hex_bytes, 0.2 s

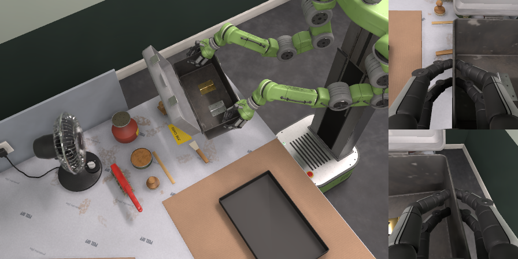R -103 1495 1321, -74 68 1, -21 -23 95, 0, tips 18 -9 145, 18 4 146, -18 3 144, -18 -10 144. L 62 1527 960, -68 71 -19, -35 -9 93, 0, tips 18 8 146, 18 -5 146, -18 -4 145, -18 9 145. Camera 2504, -5 85 52, 100 6 0

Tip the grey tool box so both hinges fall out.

A3A6547B186C830687FEC80080080080080080080080080080080080080068D76586F7DF68AFFF800800800800800800800800800800800800
